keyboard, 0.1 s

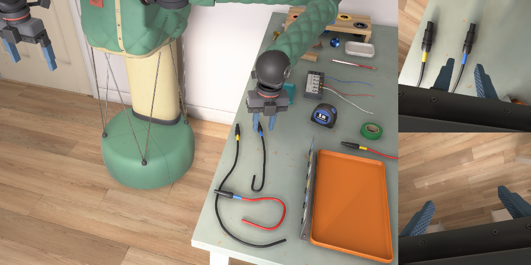R -450 514 830, 0 100 0, 94 0 -35, 110. L 187 717 787, 0 100 0, 100 0 6, 36. Camera 761, 0 69 73, 100 1 0

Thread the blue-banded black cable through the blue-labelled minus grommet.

L> f8 x13
